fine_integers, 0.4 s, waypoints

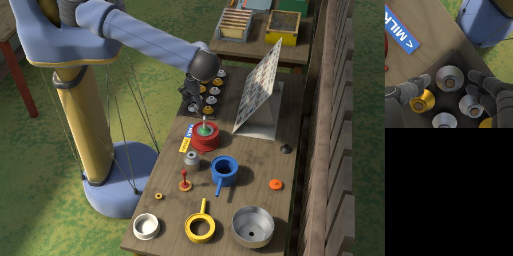R 495 -48 38, 0 -1 -100, -61 79 -1, 70, tips 0 -47 177, 15 46 178, -15 46 178. Base. Camera 698 -1681 1507, -9 70 -71, 100 9 -4
49471,-4794,3771,10092,-29748,89,7014,0,-4681,17690,1517,4582,17805,-1517,4585,17790,0,0,0

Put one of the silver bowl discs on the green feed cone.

49436,-4822,2757,10084,-29772,72,5522,0,-3860,17692,1517,3775,17807,-1517,3777,17793,-21,15,-1
